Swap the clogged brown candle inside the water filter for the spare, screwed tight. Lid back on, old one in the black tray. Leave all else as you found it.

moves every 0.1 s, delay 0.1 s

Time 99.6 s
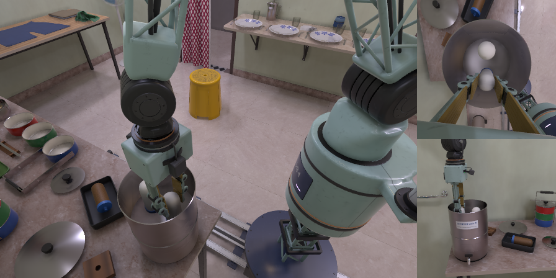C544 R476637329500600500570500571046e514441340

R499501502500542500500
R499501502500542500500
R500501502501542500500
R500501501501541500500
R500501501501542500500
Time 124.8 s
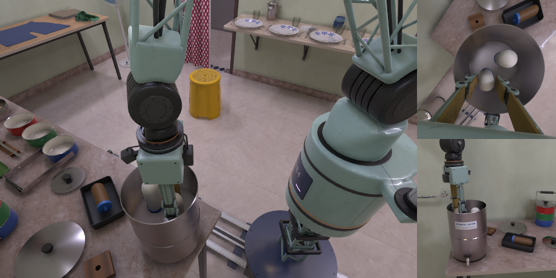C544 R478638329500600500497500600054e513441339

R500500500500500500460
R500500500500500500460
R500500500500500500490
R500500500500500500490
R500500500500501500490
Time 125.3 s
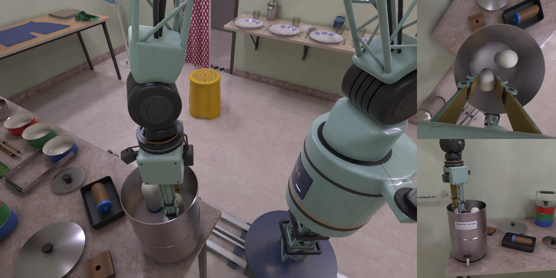C544 R478638329500600500497500600046e513441339

R500500500500514500500
R500500500500530500500
R499500500500538500500
R499500500500541500500
R499500500500542500500
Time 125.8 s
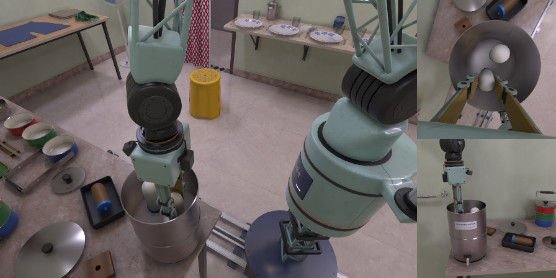C544 R478638329500600500532500595046e513441339

R499500500500542500500
R499500500501541500500
R499500499501541500500
R499500499501542500500
R498500499500542500500
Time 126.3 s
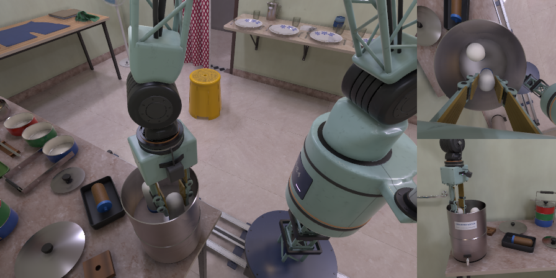C544 R478638329500600500589500545046e513441339

R498500499500542500500
R498500499500542500500
R498500499500542500500
R498500499500542500500
R498500499500542500500
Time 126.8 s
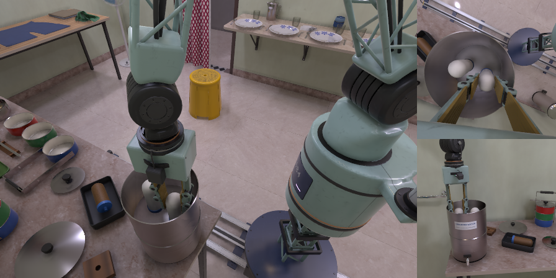C544 R478638329500600500595500469046e513442339

R498500499500542500500
R498500500499542500500
R498500500499542501500
R498500500500542501500
R497500500500542500500
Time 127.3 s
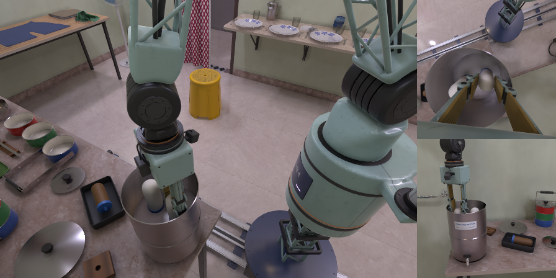C544 R478638329500600500546500411046e513442339

R497500500500542500500
R497500500500538501500
R497500500500534501500
R497500501500529501500
R498500501500523501500
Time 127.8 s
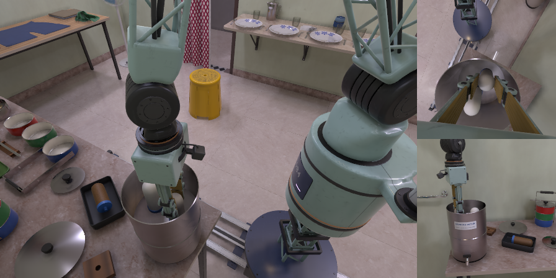C544 R478638329501600500476500403046e513442339

R498500501500518501500
R501500502500514500500
R501500502500509500500
hold
hold
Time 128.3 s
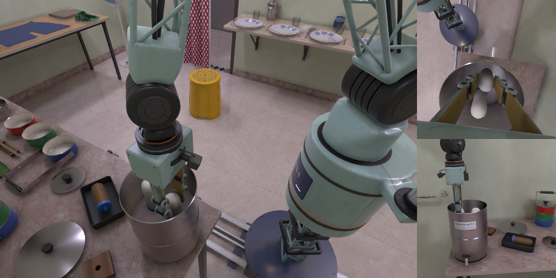C544 R477638329500600500450499413046e513442339

hold
hold
hold
R502502501
R500504501500503500500
R500505501500506500500
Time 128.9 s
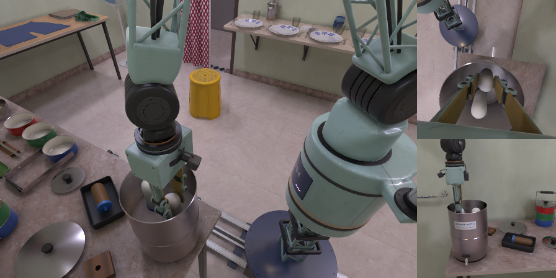C544 R477638329500600500450500414046e513442339

R500505501500510499500
R500505501500512499500
R500505501500513500500
hold
R500504501500508500500
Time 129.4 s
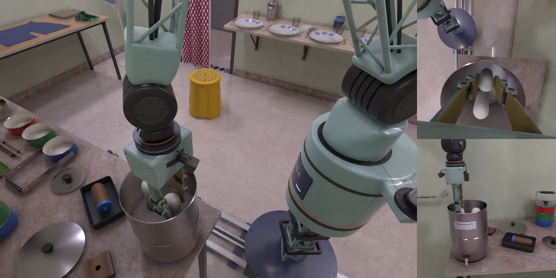C544 R477639329500600500442500419047e512442339

hold
hold
R501504501500504500510
R501504501500504500507
hold
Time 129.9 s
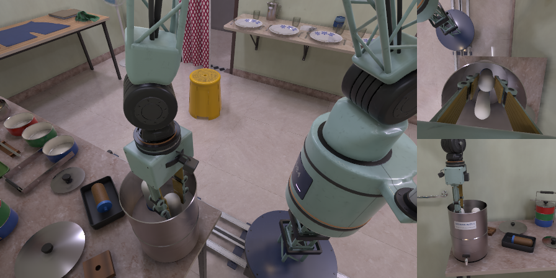C544 R477639329500600500440500420046e512442339

hold
R500497500
R500488500
R499476500500501500500
R497462500500502501500
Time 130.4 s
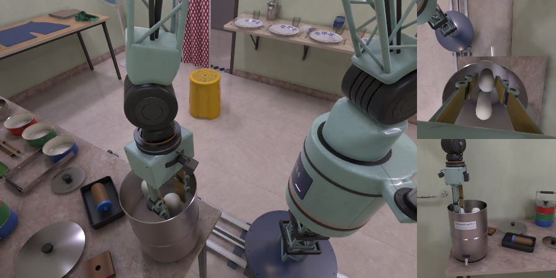C544 R477638329500600500437500422054e513441340

R492454500499503501500
R479457501496508501500
R464467502493513502500
R452483503492516501500
R447493502491517500521
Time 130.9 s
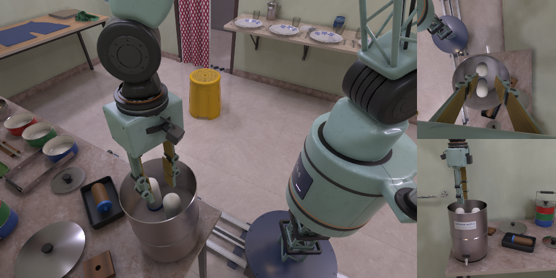C544 R468617329497600495428494430054e528430347

R444500502490516499500
R445501503490516499500
R445501503489516500500
R445501503488515501500
R444502503486515501500
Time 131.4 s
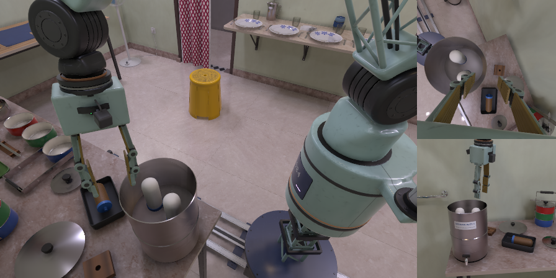C544 R440615330497598479411488457075e514438356

R445506502486515501500
R447515501485515500500
R451524501485514499500
R456534501484514498500
R463541499484513497500
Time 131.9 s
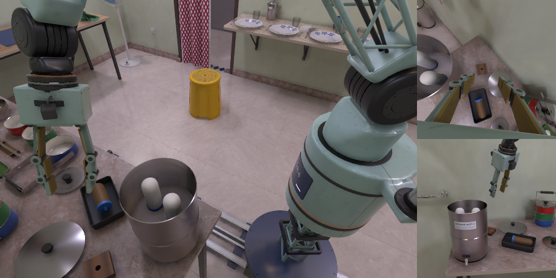C544 R412620331492591459402485485075e495454366

R468545498484513497500
R469547498484514498500
R470547499485514499500
R470547499485513499500
R470547499486513499500
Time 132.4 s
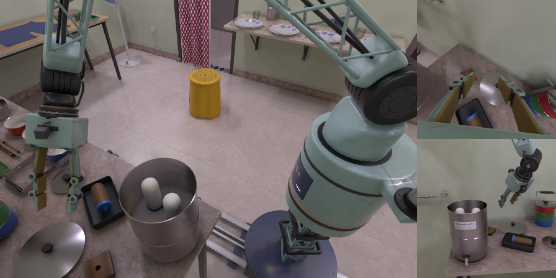C544 R395643330488578438401493511075e472481377

R470547499487513500500
R471547498488512501500
R472546499490511501500
R476538500494507502500
R483528500
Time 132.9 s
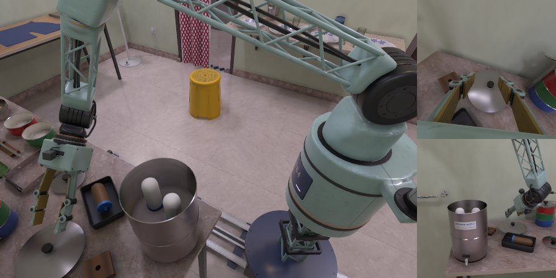C544 R379667329478563426405502530075e457512385

R491516500
R497507499500502501500
hold
R501500500
hold
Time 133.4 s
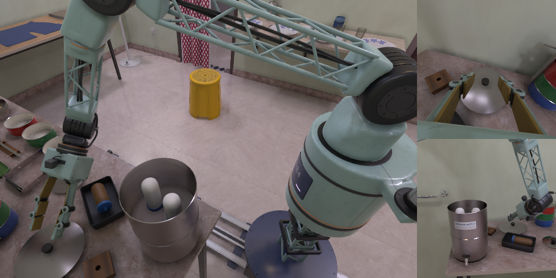C544 R374675329475561425406501533075e454521385

hold
hold
R498510494500500500473
R496518487
R494524482
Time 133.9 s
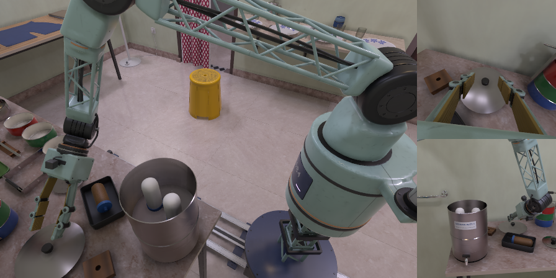C544 R374676328474561425406501533075e453521385

R494522483
R495520486
R496515489
R498508494
hold
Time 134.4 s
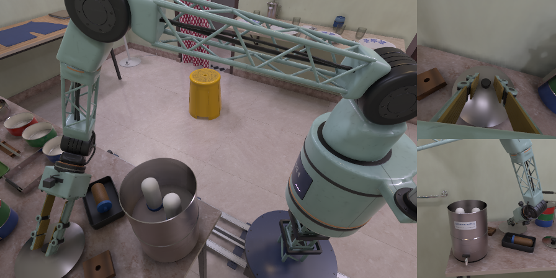C544 R372687320475561425405501532048e450532379

hold
R501499501500500501460
R500500500500500500460
R500500500500500500460
R500500500500500500460
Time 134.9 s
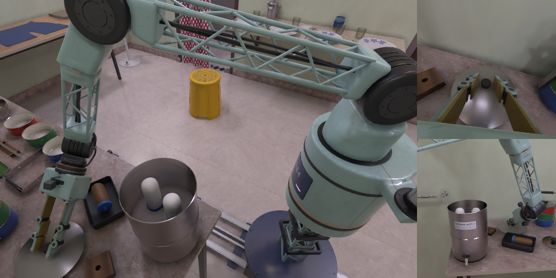C544 R371688320474561425406500533047e450532378

R500500500500500500471
hold
hold
hold
R500490500
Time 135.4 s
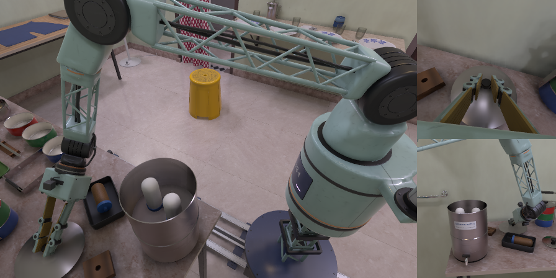C544 R371688320474561425406501533028e450532378

R501478501
R503466501
R506459501
R512453501
R518449503500498499500
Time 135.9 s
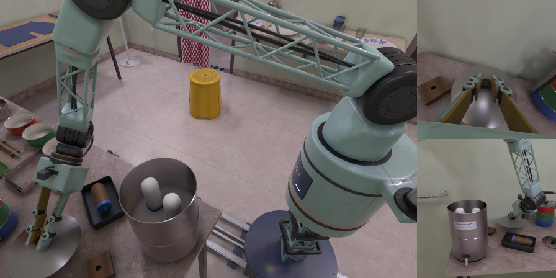C544 R373673320473561426406500534028e453520378

R522449503
R525451503499497499500
R529453504
R531455505499497499500
R532455504
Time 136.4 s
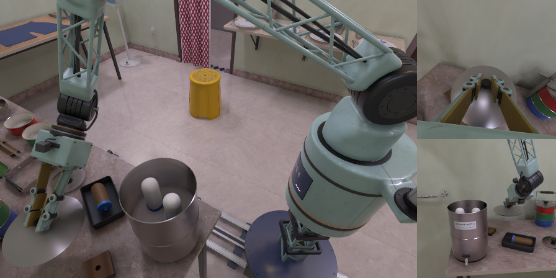C544 R386646322474561426406499533028e465494379

R531455504
R531455504499497499500
R532454504
R531455504500497499500
R530457504500497498500
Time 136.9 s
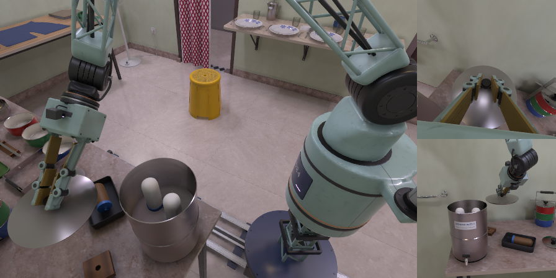C544 R403622325474561425405499532028e481470381

R525465504499497498500
R518474503499497499500
R509487501
R503495499
hold
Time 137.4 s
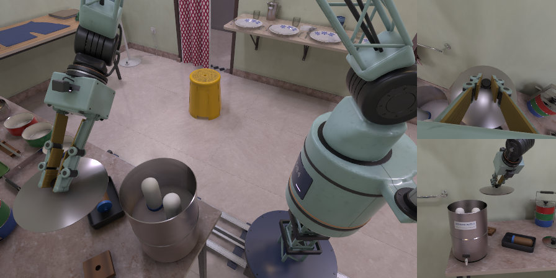C544 R413608326477562425404500529028e494455381

hold
R500500501
hold
hold
hold
R511499502
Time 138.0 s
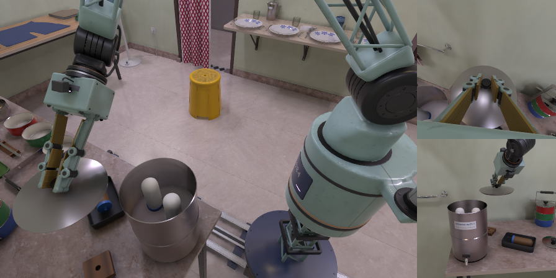C544 R413608326478561424404501529028e494456382

R523499504500499500500
R536499507
R544500508500498499500
R549500509500497499500
R550500509
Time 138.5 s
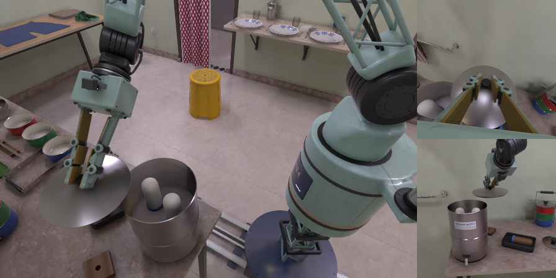C544 R430608329477561424404499529028e499451384

R550500509500496498500
R550499508
R549500508500496498500
R548500508500496498500
R541505507
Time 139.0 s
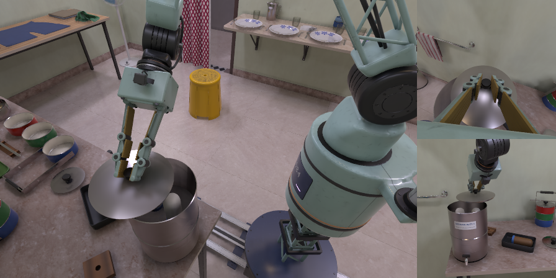C544 R456608334479561424403499526028e508445389

R532509505
R519513503
R508514502500498499500
R501514501
R500512500
